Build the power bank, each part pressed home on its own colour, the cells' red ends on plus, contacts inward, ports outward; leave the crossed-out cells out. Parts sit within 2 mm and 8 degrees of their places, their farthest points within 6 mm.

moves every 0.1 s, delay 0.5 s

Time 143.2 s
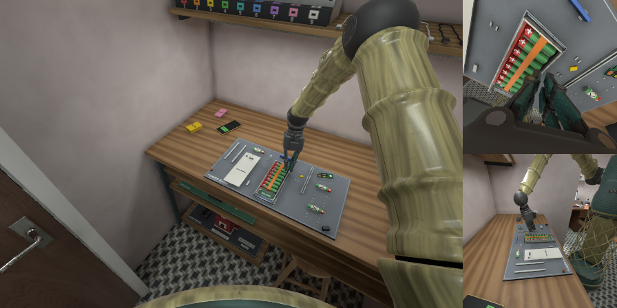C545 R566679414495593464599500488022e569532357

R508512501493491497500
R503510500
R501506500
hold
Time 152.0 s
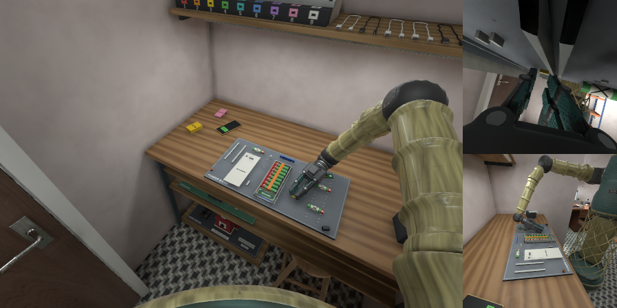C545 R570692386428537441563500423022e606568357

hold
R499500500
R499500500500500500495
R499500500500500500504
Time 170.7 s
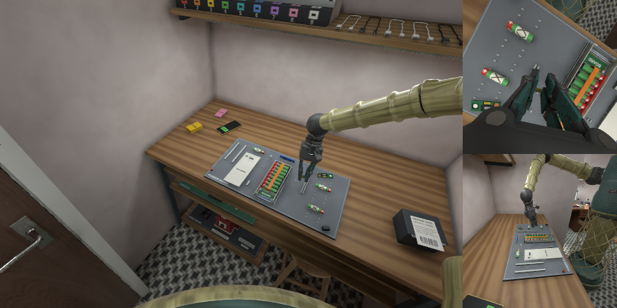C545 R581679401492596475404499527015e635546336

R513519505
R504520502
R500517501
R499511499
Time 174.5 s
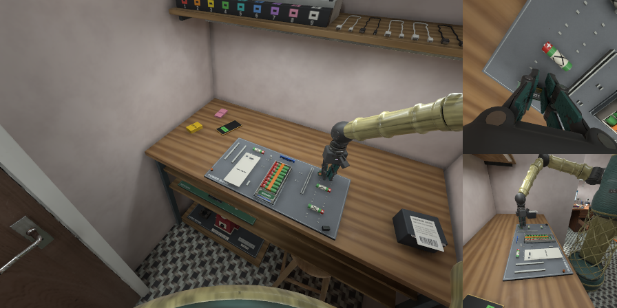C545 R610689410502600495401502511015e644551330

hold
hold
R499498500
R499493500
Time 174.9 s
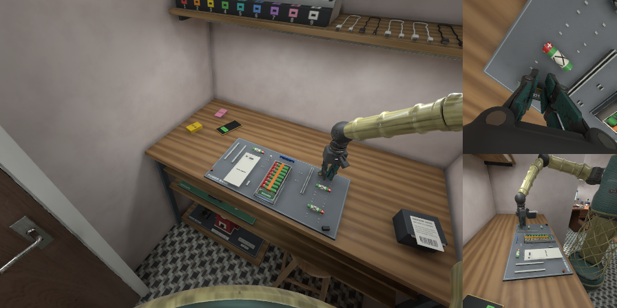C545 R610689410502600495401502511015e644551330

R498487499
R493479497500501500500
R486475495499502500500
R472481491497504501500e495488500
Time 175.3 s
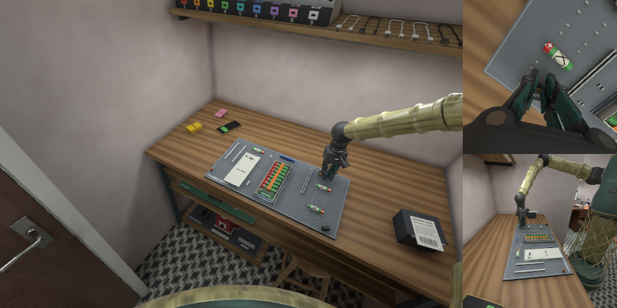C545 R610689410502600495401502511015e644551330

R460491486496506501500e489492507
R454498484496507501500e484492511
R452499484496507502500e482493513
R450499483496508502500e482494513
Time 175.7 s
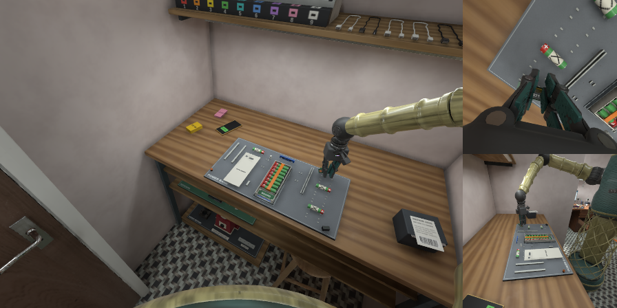C545 R608682410501600495401502512015e644548328

R450499482496508502500e482495513
R450500482496508502500e481496513
R451500483496508502500e480496513
R452499483496507502500e480497513
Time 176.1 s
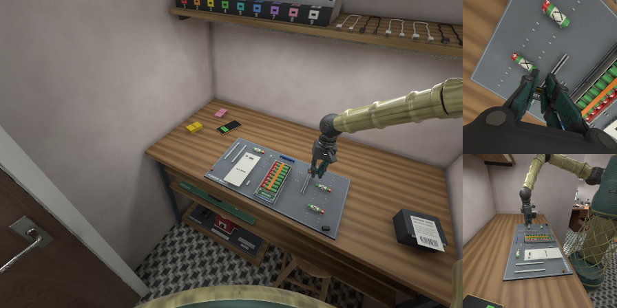C545 R591678403499599489402502521015e640542330

R451499484497507503500
R451499483497508503500
R453500484497507503500
R459503486497506503500
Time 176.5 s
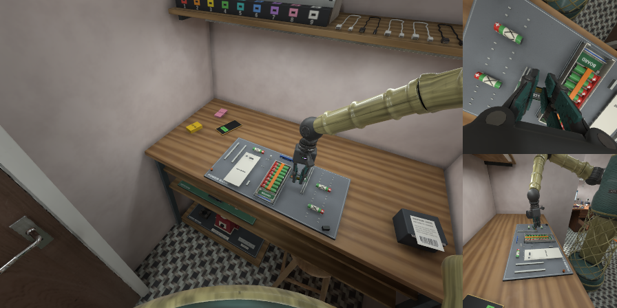C545 R569678395495599484406501533015e631539337

R469506490498505502500
R482511494499503501500e492509508
R492514497
R498510499
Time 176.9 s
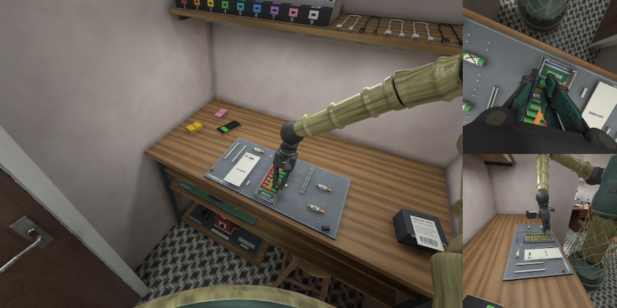C545 R548678388490597480410500544015e621538343

R499505499
R499501500
R500500500
hold
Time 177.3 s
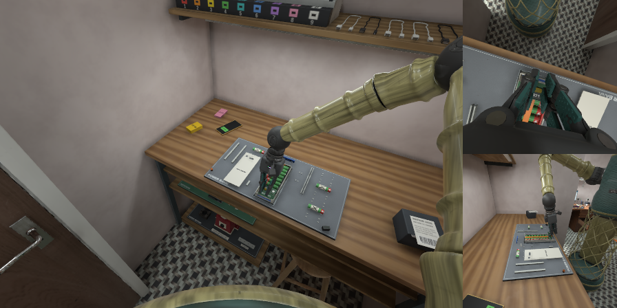C545 R536682384487597478413500549015e614540347

hold
hold
hold
R499504500
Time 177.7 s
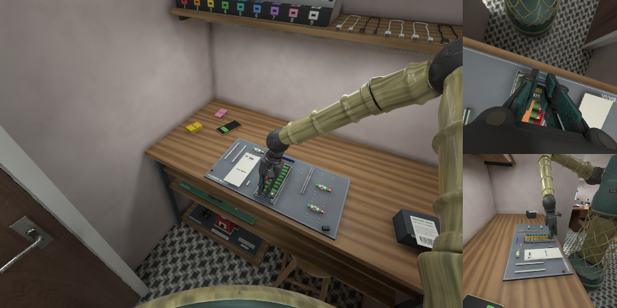C545 R536684383486597478413499549015e613542348

R500508500
R500511499
R500511499
R500508499
R500503500
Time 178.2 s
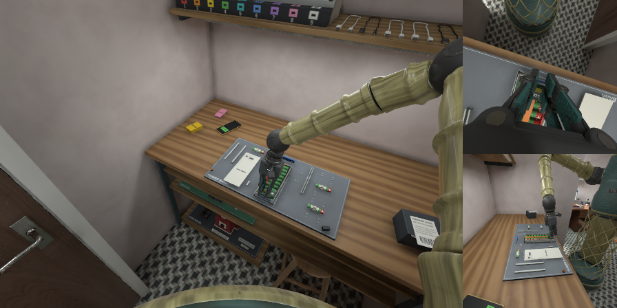C545 R536684383486597478413499549015e613542348

R499501501
R499501501499500500500
R499501500
R500501500
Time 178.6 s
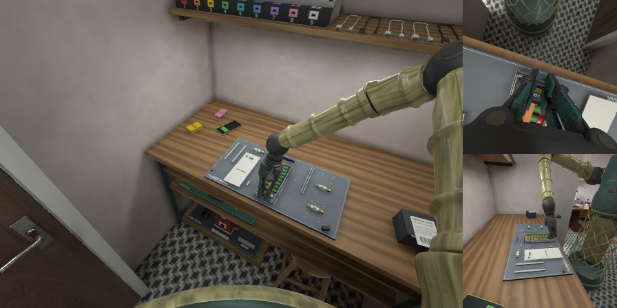C545 R536689383487597478413499549015e611545350

R500501500
R500500500500500500510
R500500500500500500506
hold
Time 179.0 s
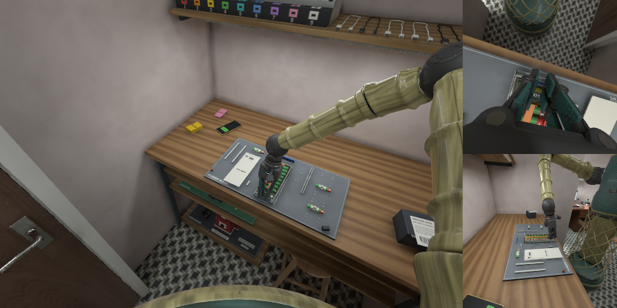C545 R536690384486596477413499549015e611546350

hold
hold
R499502499
R499505499
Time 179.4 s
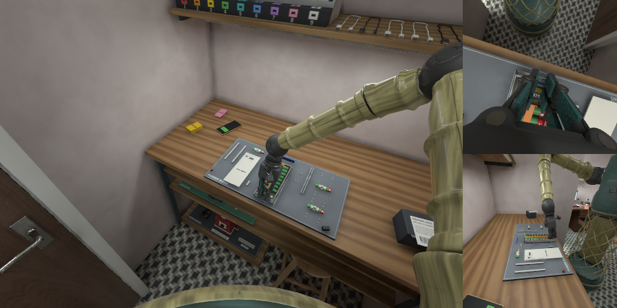C545 R536690384486596477413499549018e611546350

R499507499
R499510499
R499512499
R500514498
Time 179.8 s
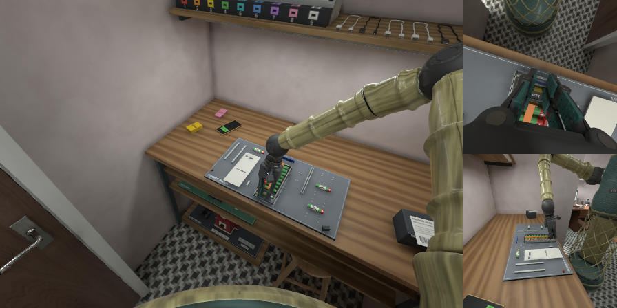C545 R536690384486596477413499549021e611546350

R500514498
R500514498499500501500
hold
hold
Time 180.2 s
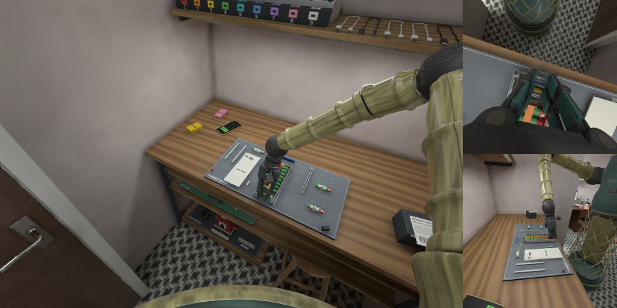C544 R536691384487597478413499549021e610547351

R500507499
R500498499
R499482500
R496466502500501500500
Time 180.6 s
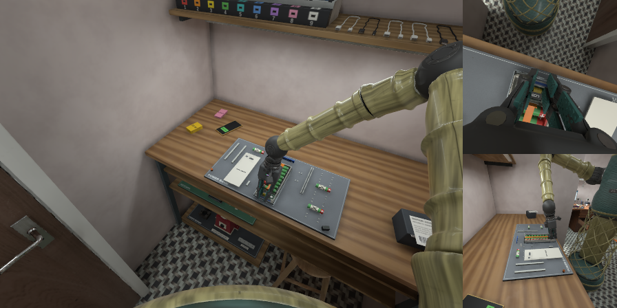C544 R536691384487597479413499549021e610546352

R487466508502505499500e495478495
R476478515503510497500e481484503
R466492523504514496500e464487511
R460499528505517496504
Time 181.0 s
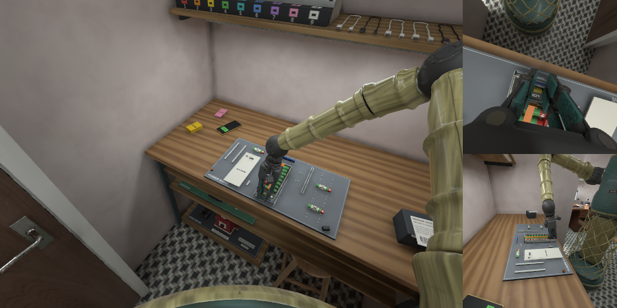C545 R536690383486596477413499549021e610546350

R458502527505517495500
R458502526505517495500
R458502526505518495500
R458502528505518494500
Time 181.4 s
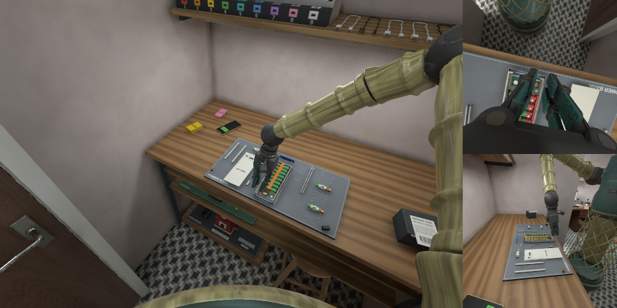C545 R528678389487598483419499558021e608537349

R459502528505517494500
R459502526504517494500
R458501526504518493500
R459502527503517493500
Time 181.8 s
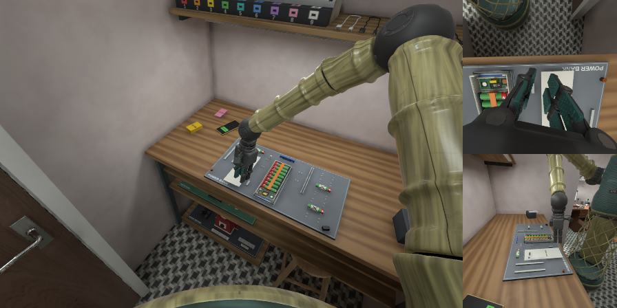C545 R510679400491599492437500578025e584533355

R462504525502516494500e451519501
R467506522502514494500e457521500
R478510514502509496500e469520501
R487513507502505498500
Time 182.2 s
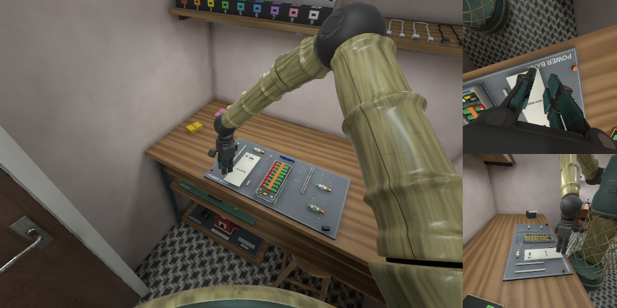C545 R492680412499600499460501592025e557533358

R496512502
R500506501
R501502500
R500501499500500500500
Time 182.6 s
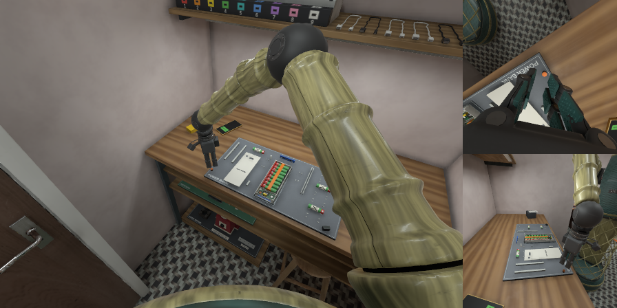C545 R476682422509600500482501598025e534541358

hold
R500500500
hold
hold
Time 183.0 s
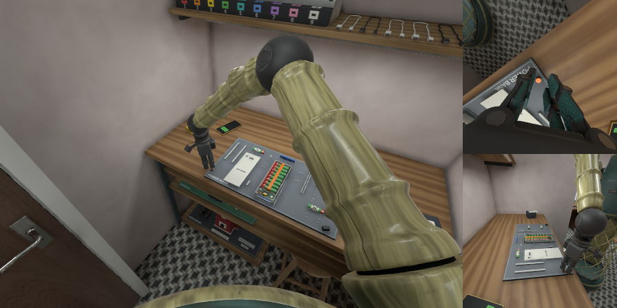C545 R474686423510600501485500599025e529546359

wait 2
R502500499500506500500
R503500499500512500500
R504500498500516500500
R504500498500518500500
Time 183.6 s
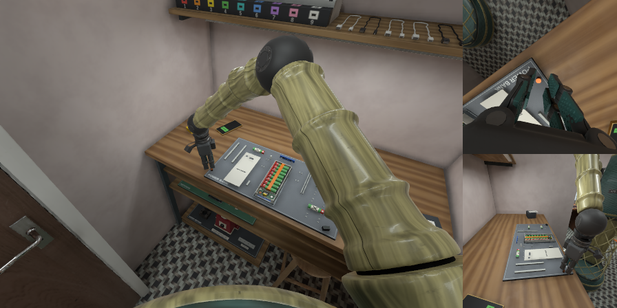C545 R474686423510600501485500599025e529546359

R504499498500518500500
R505499498500518500500
R505500498500519500500
R504500498500518500500
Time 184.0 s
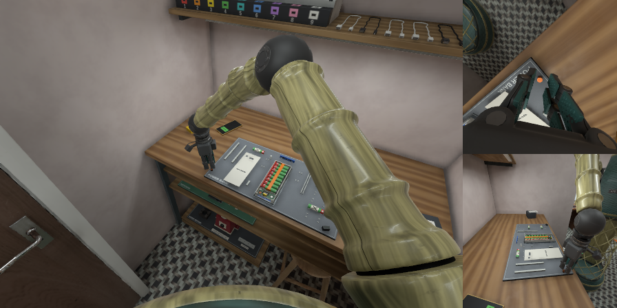C545 R475686423510600500497500600025e528546358

R505500498500518500500
R505501498500518500500
R504504499500517500500
R504508499500514500500
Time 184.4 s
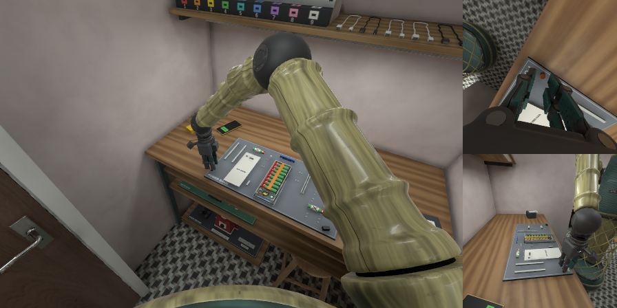C545 R477686422509600497525501597025e527545358

R502513499500508500500
R500515499
R500512500
R500506500
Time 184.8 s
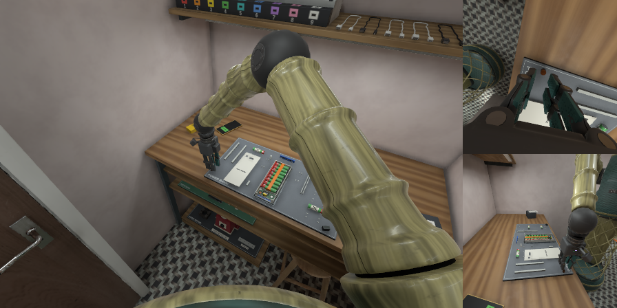C545 R479687421508600495551501586025e526544357

R500502500
hold
R500500500500500500475
hold
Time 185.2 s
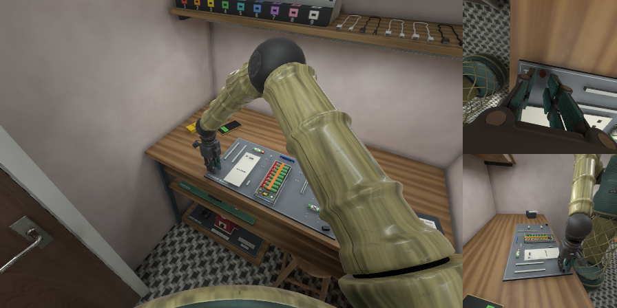C545 R480693421508599493559501580025e525547358

hold
hold
hold
hold
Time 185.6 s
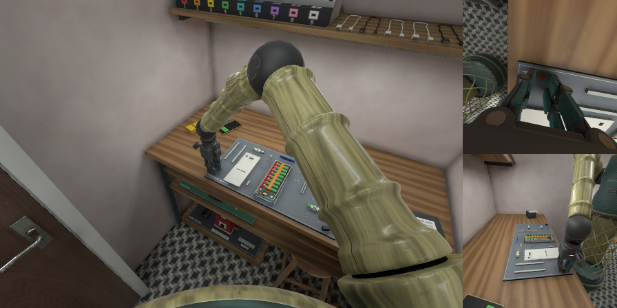C545 R480694421508600494559501580025e525549358

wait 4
R499494500
R500487499
R502476499e507482497
R505469497e511475495
R515473491
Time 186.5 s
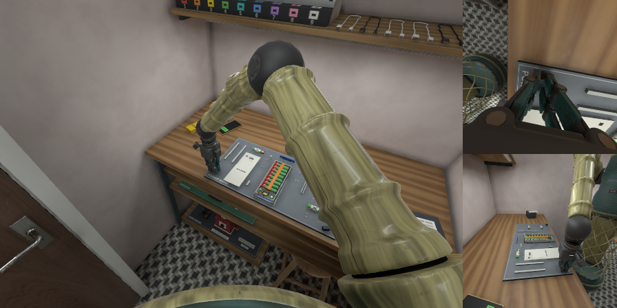C545 R480694421508599494559501580010e525549358

R526483484
R535492478499501500500
R540498474
R543500472500501500500
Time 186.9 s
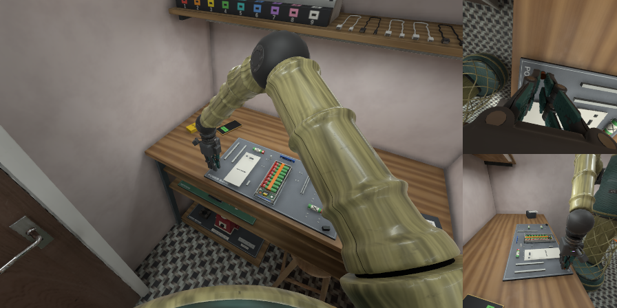C545 R480686421508600494559500580010e526544357

R543499473
R543499472499501499500
R543500473499501499500
R543500473
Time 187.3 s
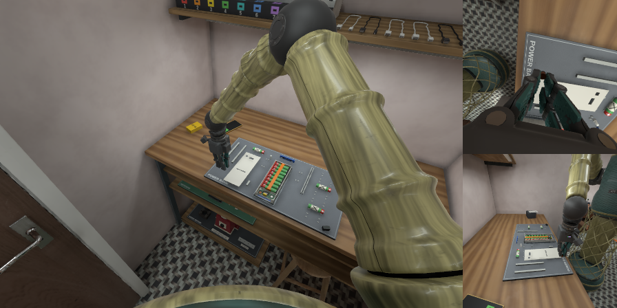C545 R493679414507600494560501580010e533531355

R542500473499501500500
R540501475e523488495
R535504478e519492497
R523510485e509501501
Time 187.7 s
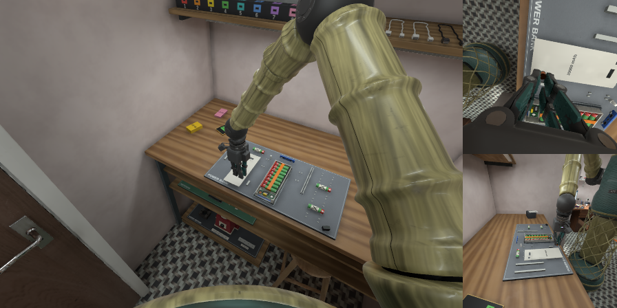C545 R512679401507600494561500579010e543521352

R512517492e500510505
R505519496500501499500e496514507
R500517499e495512507
R499511500e496508505
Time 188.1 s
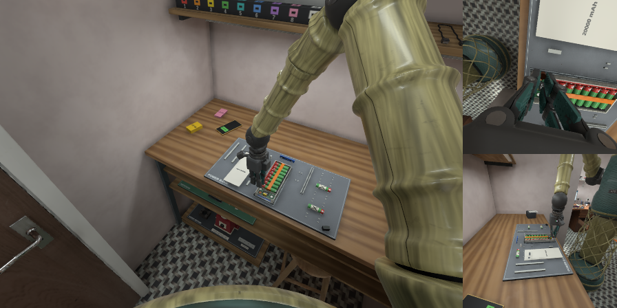C545 R530680390507600493562501579010e553515349

R500504500e498504502
R500501500e499501500
hold
hold
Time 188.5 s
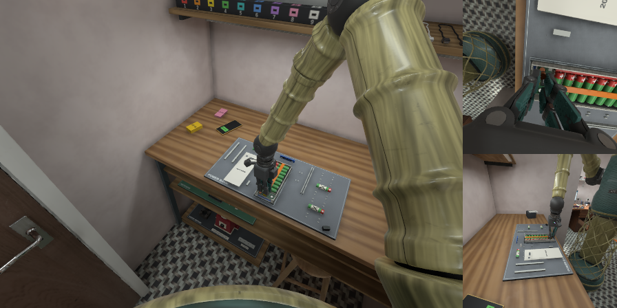C545 R536687387508599493563501578010e555517351

hold
hold
R500501500
R500503500499500501500
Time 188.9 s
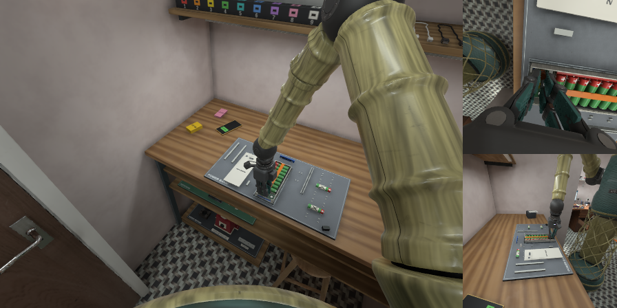C545 R535689387508599493563500578010e554520352

hold
R500502500
R500502499
R499502499
R499504500
R500506500
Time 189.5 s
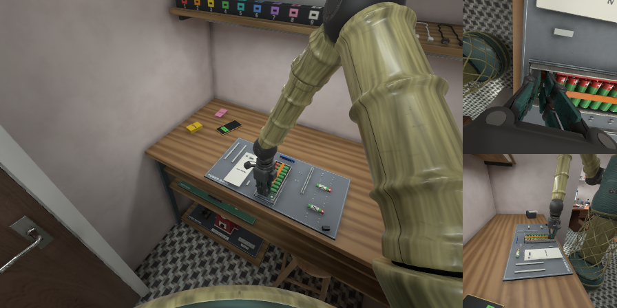C545 R536690387507599492563502578010e555521353

R500508500
R500509500
R500510500
hold
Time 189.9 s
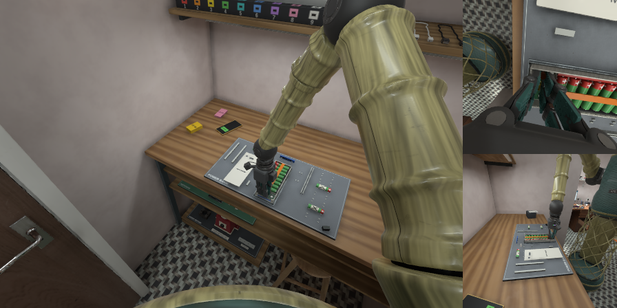C545 R536691387507599492563502578010e556521353

hold
R500507500
R500505500
R500503500
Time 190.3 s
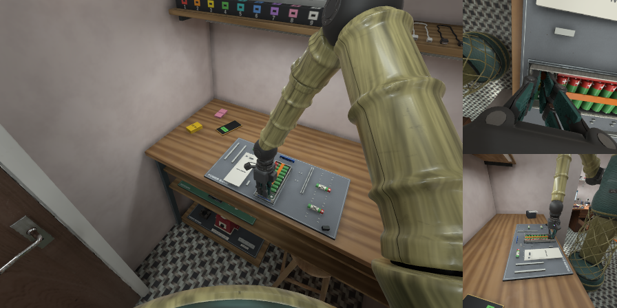C544 R536692388506600493563501578010e555522354

R500501500499499499510
R500500500500499499504
R500500501500500500500
hold
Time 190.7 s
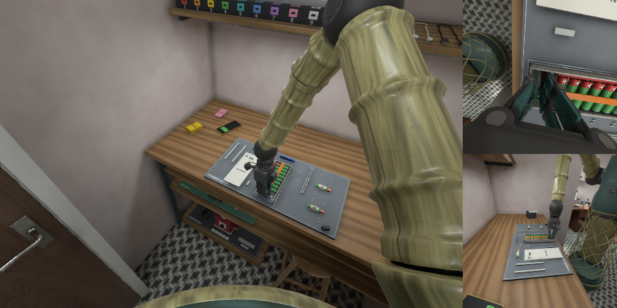C545 R536691388506600493563502578010e556522354

R500499500
R500494500
R500487500
R502478498500498500500
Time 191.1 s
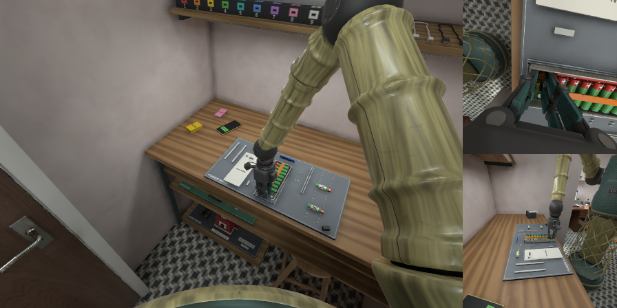C545 R536691387507600493562501579015e555521353

R505473495500494500500
R513477491501486501500
R520487485501478502500
R523495482501474502500
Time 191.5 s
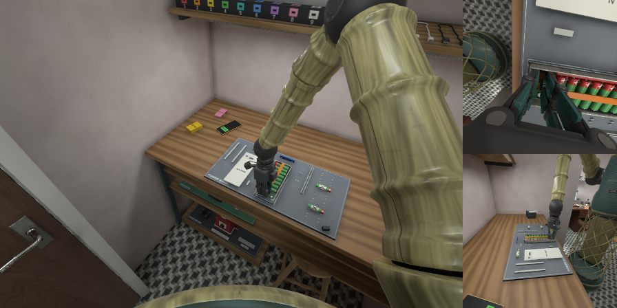C545 R536690387507600493562502578015e556521352

R525499482501472502524
R524501481500472502500
R523501481500473502500
R524501481500473502500
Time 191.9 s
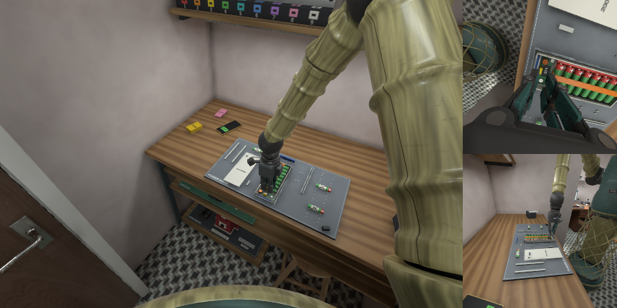C545 R540680385507600495549501587015e561512348

R525501481500472503500
R524501482500473503500e542501490
R524501481499473502500e543503489
R524500481499473502500
